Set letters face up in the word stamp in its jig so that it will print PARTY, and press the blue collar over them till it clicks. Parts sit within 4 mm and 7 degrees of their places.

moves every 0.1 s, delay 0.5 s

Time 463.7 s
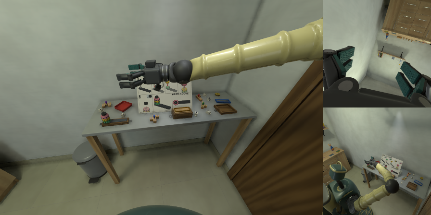C536 R463537356401508509491500400112e623497301

hold
B500500505
B500500518
R498500500 B500500535
B500500550
B500500561
R498500499 B500500567
B500500567
B500500561
R500500500 B500500549
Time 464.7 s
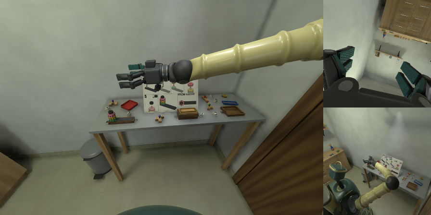C536 R463537356401508509491500400112e623497301

B500500535
R502500500 B500500517
hold
R502499500
hold
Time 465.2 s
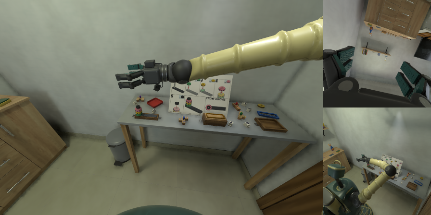C536 R463537356401508509491500400112e623497301

hold
hold
hold
R512504501506499496500
R525509502513499491496
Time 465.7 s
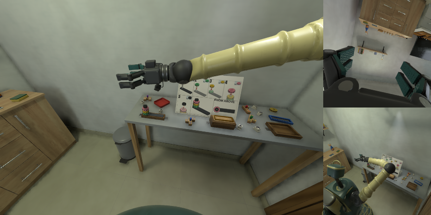C536 R463537356401508509491500400112e623497301

R538513502520497487500
R546517504524496484496
R551518506526494482500
R552518505526492482497
R552519505526490481500
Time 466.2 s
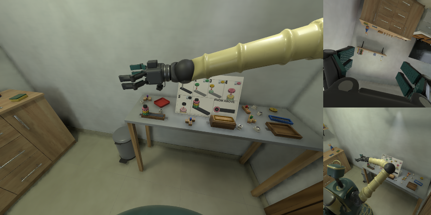C536 R469539356401513509492509401109e625493295

R553520505526489481500
R553519505525488480500
R553518505524487480495
R552518505523485480500
R553519505522484481497
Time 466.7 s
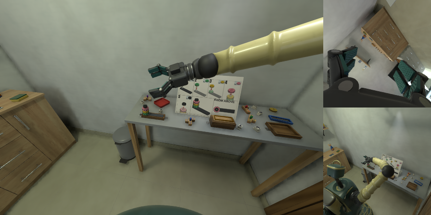C536 R495548359408538509513553416102e627482275

R553519505521482481500
R553519505520481481500
R553519506519480480500
R553518505517479480495
R553518505516478480500
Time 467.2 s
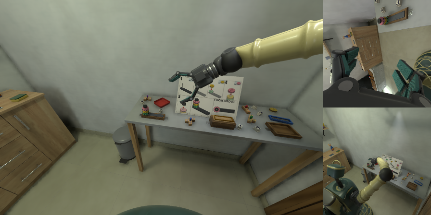C536 R521557360421560510548571449096e629479263

R553518505515477481497
R554518505514476481500
R554518505512475481500
R553518505511474480500
R553518505509474481495
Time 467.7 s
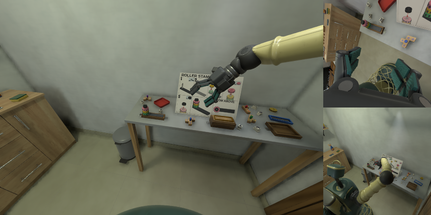C536 R552569363444582510583556502090e633480255

R553518505508473481500
R554518505507473481497
R553517505505473481500e506506503
R553517505503472480500e506507504
R553518505501472481500e505506505
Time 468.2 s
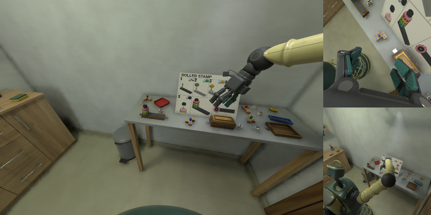C536 R578578365466594509584526547084e637483254

R553518505500472481495e504506506
R554517505498472481500e504506507
R553517504497473481500e503505508
R552518505495473482500e502505509
R550520505494474482496e501505511
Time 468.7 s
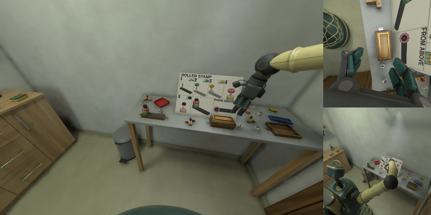C536 R610588367497600508549494587079e643488255

R542526504494479485500e501506514
R531530503495484488500e500506516
R518530502497490492500e500507515
R507525501499495496500
R502514500
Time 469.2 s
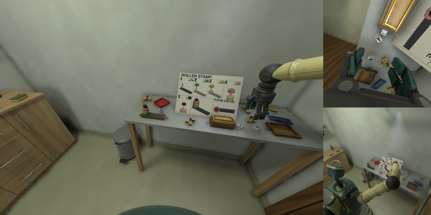C536 R638598369525597507498494600070e645492259

R500505499
hold
hold
hold
R498499501
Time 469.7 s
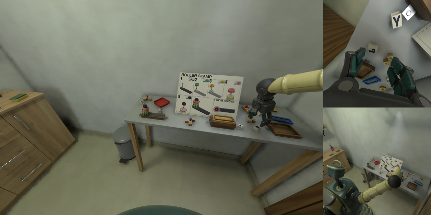C536 R647611370535593507481500598070e646495265

R502500497
R508503491
R510508488500500500485
R507513491
R503516496499500500471e505507503
R502516498e505507506
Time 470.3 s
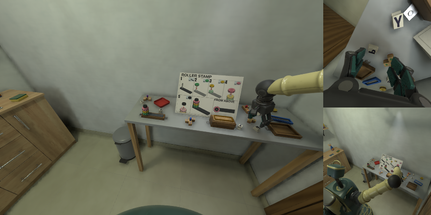C536 R647612370535593507481500598070e646495265

R501512498
hold
hold
hold
hold
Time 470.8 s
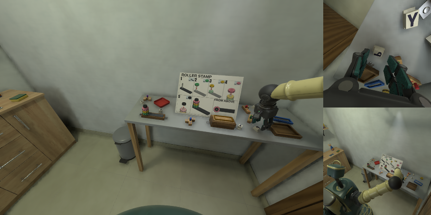C536 R651618366535593506481500598040e649498264

hold
hold
R499499501
hold
hold
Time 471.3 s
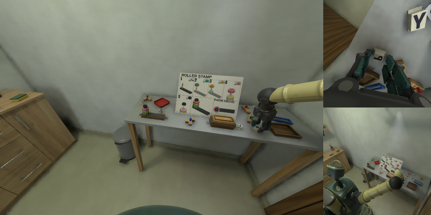C536 R651620366535593506481501598040e649498264

hold
R499499500500501500477
hold
R499500500500500500500
hold
R499498499
R499488500
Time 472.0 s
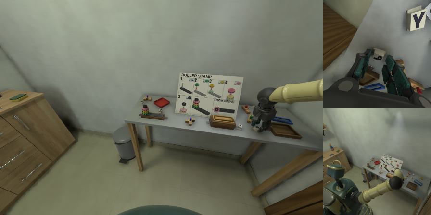C536 R651620366535593506481501598040e649498265

R499474500500500500492e498493487
R498460500e497489482
R494453500500501500500e493485483
R479459505500506500500e483481498
R462470510500510500500e474480514
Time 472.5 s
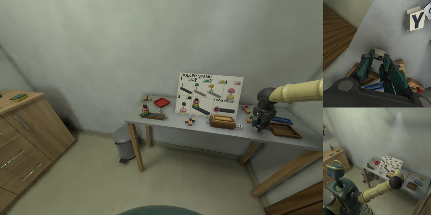C536 R651620366535593506481501598024e648497264

R451484513499512500500e468480527
R448493513499513500500e467483532
R447497513500513500500e466485533
R447498513500513501500e465487532
R448501513500513501500e465490532
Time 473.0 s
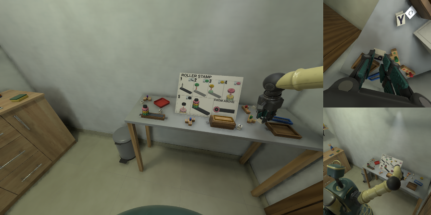C536 R645599368535594505487500599024e642489261

R454506512500512500500e469495531
R472514508501508500500
R490519502
R500514499
R501505500
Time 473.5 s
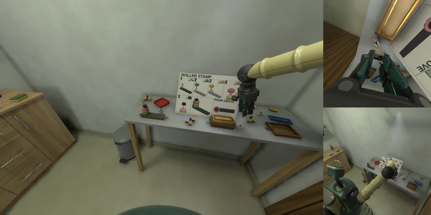C536 R620596374536593497508500600024e626482275

hold
hold
hold
R501500499
hold
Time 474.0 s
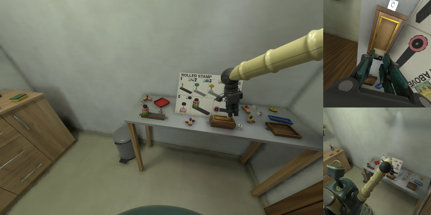C536 R608602377535593493520500598024e617482286

R501500499
R501500499
hold
hold
hold
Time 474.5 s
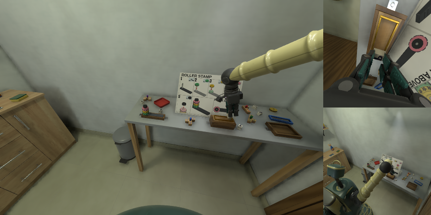C536 R608602377535593493520499598024e618482285

R500500500499501500500
R502501499
R503503498
R504503497500501500500
R504503498
R502503499500501500500
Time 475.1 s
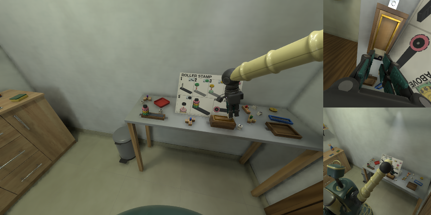C536 R608602377535593493520500598024e618482285

R501504499
R501505499
R501505500
R501505499
R501504499
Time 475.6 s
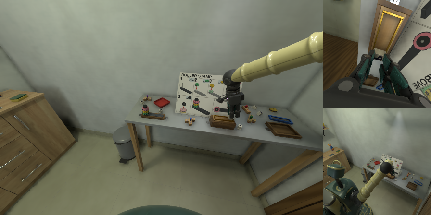C536 R610604376535593492522500598024e619482285

R500502499
hold
hold
R500500500499500500515
R500500500499500500511
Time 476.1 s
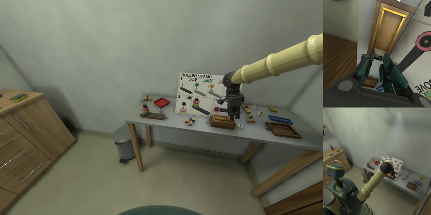C536 R611606376535593492522500598024e619483286

hold
hold
R499494500
R499483500e501496492
R491476502501499500500e499493491
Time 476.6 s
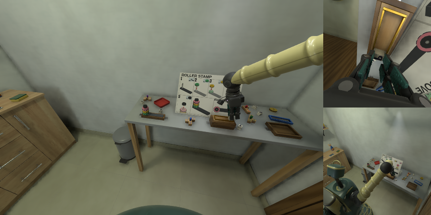C536 R611607376535593491522501598035e619483287

R475478506502495500500e492492496
R460486510502492501503e485493504
R451494512502490502500e482496511
R448500513502489502505e480497515
R447502513502489501500e479498517
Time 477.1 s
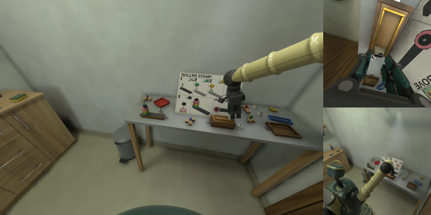C536 R611602376534593492522501598035e619482285

R446503513503489501505e478499517
R446503513503489501500
R447502513503488501500
R446502514503488501500e475500517
R446502513503489501503e475502517
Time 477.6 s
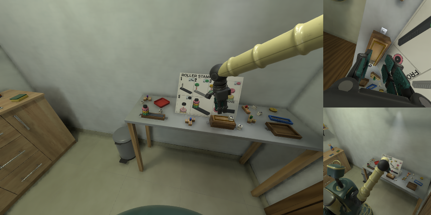C536 R585598383533594502504497600040e609479290

R447502513503489501500e473502517
R447502514503489500500e471502517
R448502516502489500500
R449503518502489500500
R450502521501489500500
